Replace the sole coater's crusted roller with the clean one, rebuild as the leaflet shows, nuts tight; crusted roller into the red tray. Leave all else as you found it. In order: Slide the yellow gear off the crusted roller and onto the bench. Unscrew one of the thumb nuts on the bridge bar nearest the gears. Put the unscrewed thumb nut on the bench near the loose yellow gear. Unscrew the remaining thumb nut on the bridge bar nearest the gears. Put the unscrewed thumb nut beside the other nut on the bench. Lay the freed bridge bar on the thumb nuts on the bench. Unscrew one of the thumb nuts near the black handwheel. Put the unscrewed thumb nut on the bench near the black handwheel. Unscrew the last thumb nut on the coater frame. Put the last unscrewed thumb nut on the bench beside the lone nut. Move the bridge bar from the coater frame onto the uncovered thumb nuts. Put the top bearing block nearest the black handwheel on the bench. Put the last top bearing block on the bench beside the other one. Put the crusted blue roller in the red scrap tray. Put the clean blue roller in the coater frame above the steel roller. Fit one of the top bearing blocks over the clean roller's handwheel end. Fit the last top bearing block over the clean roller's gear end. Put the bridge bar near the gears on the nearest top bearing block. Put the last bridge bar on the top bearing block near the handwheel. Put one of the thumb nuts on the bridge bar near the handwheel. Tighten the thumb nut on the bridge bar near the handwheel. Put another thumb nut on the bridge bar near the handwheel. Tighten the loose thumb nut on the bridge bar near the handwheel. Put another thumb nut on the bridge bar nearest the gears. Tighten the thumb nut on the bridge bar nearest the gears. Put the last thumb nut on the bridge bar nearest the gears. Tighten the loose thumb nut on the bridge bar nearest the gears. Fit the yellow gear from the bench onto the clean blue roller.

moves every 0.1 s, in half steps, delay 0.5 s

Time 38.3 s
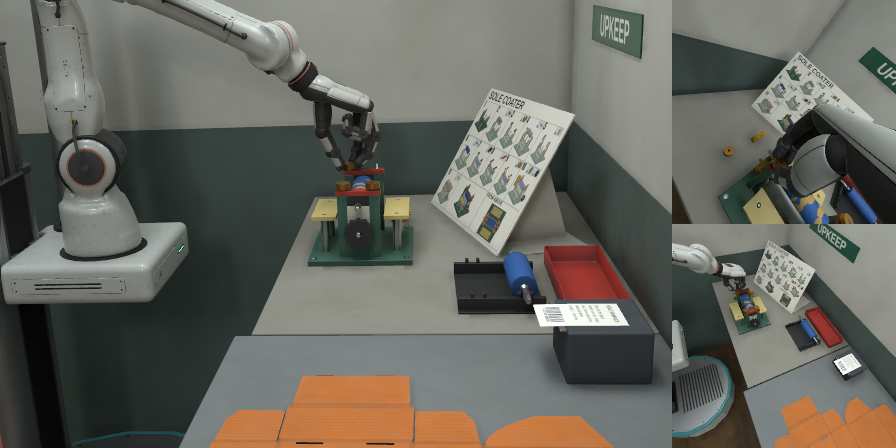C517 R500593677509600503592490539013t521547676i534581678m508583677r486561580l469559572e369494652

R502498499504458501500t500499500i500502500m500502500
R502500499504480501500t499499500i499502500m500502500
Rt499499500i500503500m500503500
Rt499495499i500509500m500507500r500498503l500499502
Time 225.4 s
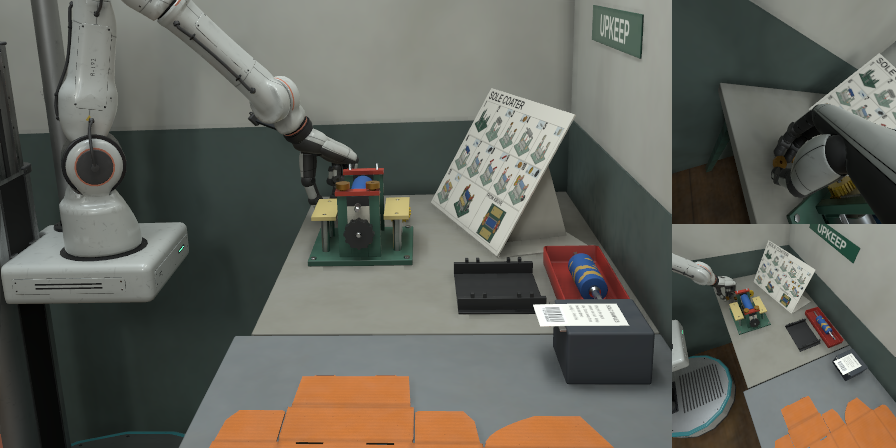C517 R488623705501600500579499561017t521548676i533586677m509586677r486561580l469559573e387495656

R535428424499442504500
R535446422499446504500
R533468429499454504500
R519494454499470504500
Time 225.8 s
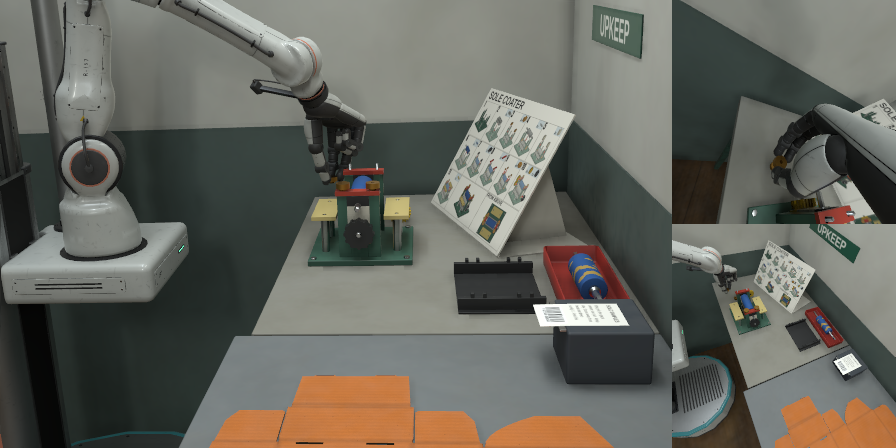C517 R491603698502600500549499587016t521548676i533586678m509586677r486561580l469559573e385495654

R509512479499486504500
R500514494
hold
R498498499498500501500
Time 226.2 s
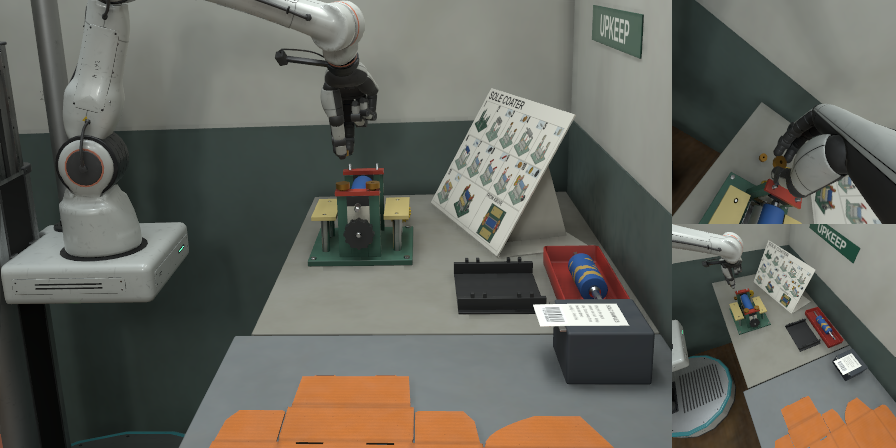C517 R498587683503600500507500600016t521548676i534586677m509586678r486561580l469559573e399497652

hold
hold
R498508499503500497500
R497516497505500495500
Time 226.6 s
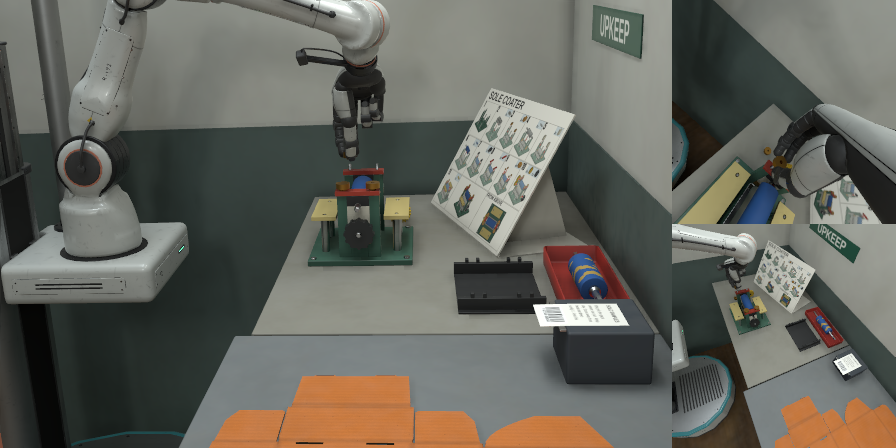C517 R500588677501600500493500600016t521548676i534586677m509586678r486561580l469559573e407500650

R497518497505500497500
R498516499502504499500
R498510499502526499500
R498502499502548499500
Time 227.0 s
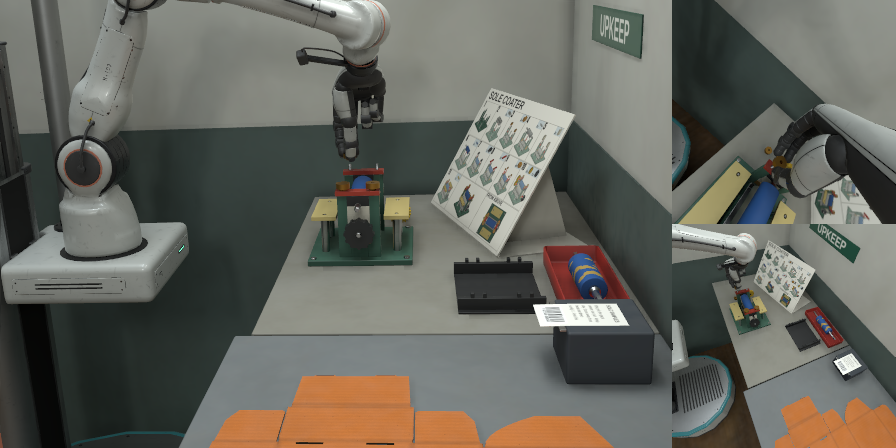C517 R500588677500600499493501600016t521548676i534586677m509586678r486561580l469559573e407500650

R498498499502560499500
R498498501500562500500t500509498i499496499m500495498
R498498499500562500500t500503499i500499499m500498499
R498498499501556498500t500499500i500501500m500501500
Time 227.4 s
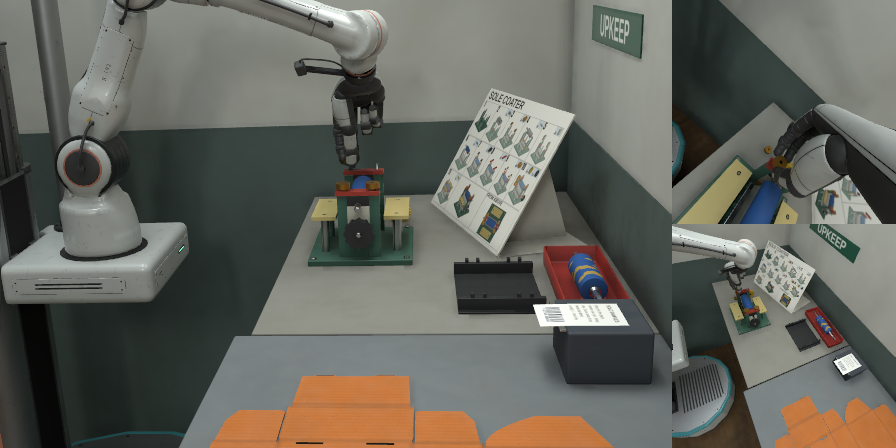C517 R500592677502600502494498600016t521548676i534586677m509586678r486561580l469559573e407500650

R499498498501534498500t500499500i500501500m500501500
Rt500498500i500502500m500502500
R500498500499502498500t500498500i500502500m500502500
Rt500494500i500506500m500506500r500499502l500499502
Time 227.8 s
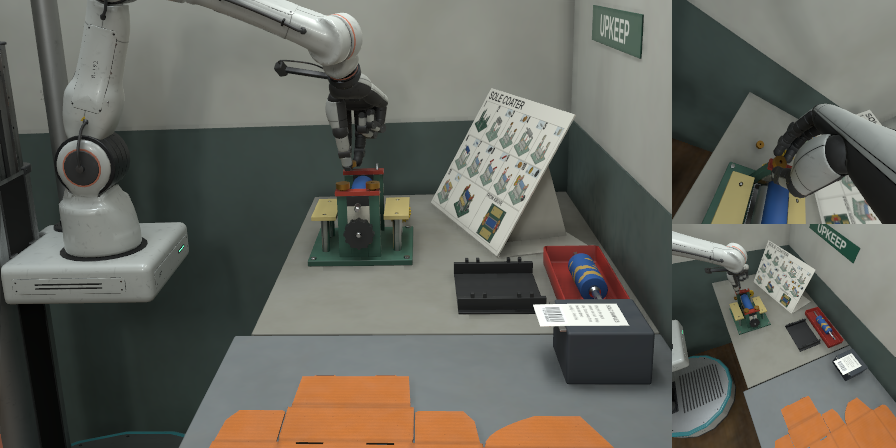C517 R500592677502600502534497594016t521548676i534586677m509586678r486561580l469559573e395496651

Rt500494500i500507500m500506500r500500505l500500504
R498500499t501495500i500504500r500499506l500499505
R497500503r500499504l502496506
R494500524496500501500r500496506l501496505
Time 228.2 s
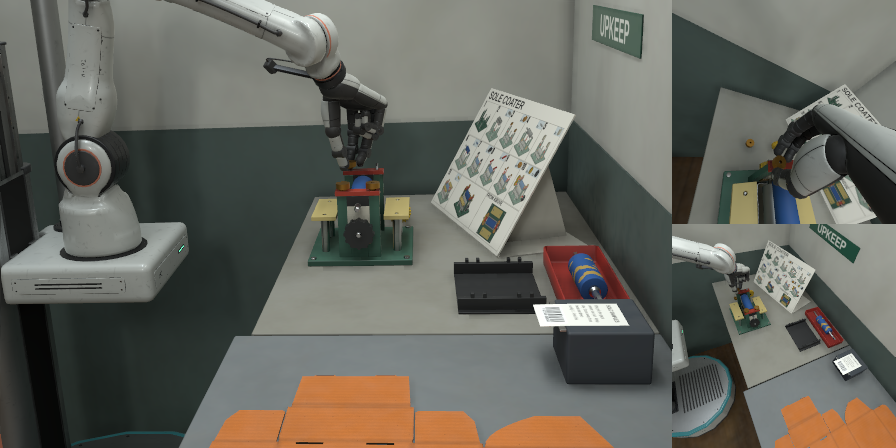C517 R500592677502600503559496581020t521546676i534588677m509587678r486561580l469559573e387495652

R492498548492500502500r500497505l501499505
R504498553i500500501r500498505l500501504
R520498542t500502500l501500503
R534498520r500500503
